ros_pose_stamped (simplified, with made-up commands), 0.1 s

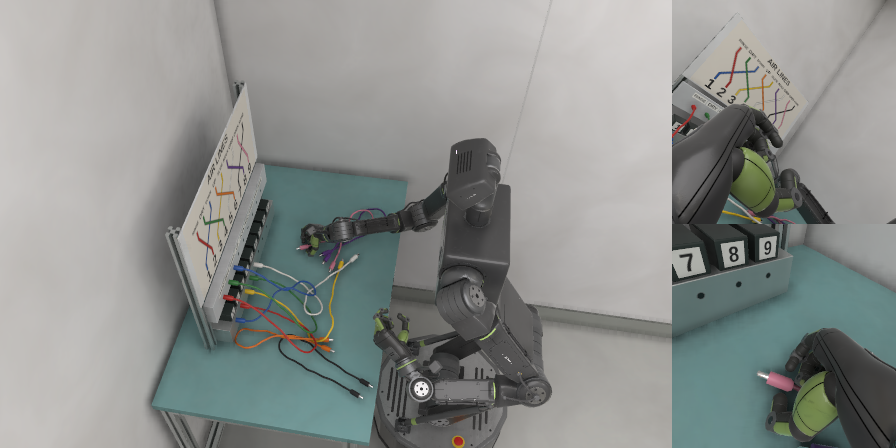R 547 -175 -2, 39 25 -89, 52 -86 -1, 17, tips 17 25 106, 17 69 108, 6 44 74, -10 40 66, -22 39 59. L 209 181 249, 8 -99 9, -87 -11 -49, 17, tips 17 -25 106, 17 -69 108, 6 -44 75, -10 -40 66, -21 -39 59. Base. Camera 171 1127 1746, 13 -63 -77, -98 -18 -2
right_pose: {position: {x: 0.5471, y: -0.1747, z: -0.0015}, orientation: {x: -0.936, y: -0.260, z: -0.229, w: 0.068}}
right_gripper: {position: 0.0169}
right_thumb: {thumb_x: 0.0172, thumb_y: 0.0246, thumb_z: 0.1062}
right_index: {index_x: 0.0170, index_y: 0.0691, index_z: 0.1077}
right_middle: {middle_x: 0.0064, middle_y: 0.0438, middle_z: 0.0744}
right_ring: {ring_x: -0.0098, ring_y: 0.0402, ring_z: 0.0657}
right_little: {little_x: -0.0215, little_y: 0.0394, little_z: 0.0593}
left_pose: {position: {x: 0.2092, y: 0.1813, z: 0.2493}, orientation: {x: 0.364, y: -0.568, z: 0.651, w: 0.348}}
left_gripper: {position: 0.0168}
left_thumb: {thumb_x: 0.0167, thumb_y: -0.0245, thumb_z: 0.1060}
left_index: {index_x: 0.0170, index_y: -0.0690, index_z: 0.1078}
left_middle: {middle_x: 0.0064, middle_y: -0.0438, middle_z: 0.0745}
left_ring: {ring_x: -0.0098, ring_y: -0.0401, ring_z: 0.0658}
left_little: {little_x: -0.0214, little_y: -0.0391, little_z: 0.0593}
base: {forward: 0.0000, left: 0.0000, turn_left: 0.000}

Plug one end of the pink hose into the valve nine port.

right_pose: {position: {x: 0.5472, y: -0.1743, z: -0.0056}, orientation: {x: -0.936, y: -0.260, z: -0.229, w: 0.068}}
right_gripper: {position: 0.0172}
right_thumb: {thumb_x: 0.0171, thumb_y: 0.0242, thumb_z: 0.1062}
right_index: {index_x: 0.0171, index_y: 0.0693, index_z: 0.1073}
right_middle: {middle_x: 0.0064, middle_y: 0.0439, middle_z: 0.0747}
right_ring: {ring_x: -0.0099, ring_y: 0.0402, ring_z: 0.0658}
right_little: {little_x: -0.0210, little_y: 0.0395, little_z: 0.0586}
left_pose: {position: {x: 0.2094, y: 0.1815, z: 0.2492}, orientation: {x: 0.364, y: -0.568, z: 0.651, w: 0.348}}
left_gripper: {position: 0.0170}
left_thumb: {thumb_x: 0.0166, thumb_y: -0.0244, thumb_z: 0.1061}
left_index: {index_x: 0.0166, index_y: -0.0690, index_z: 0.1078}
left_middle: {middle_x: 0.0064, middle_y: -0.0439, middle_z: 0.0748}
left_little: {little_x: -0.0209, little_y: -0.0390, little_z: 0.0587}
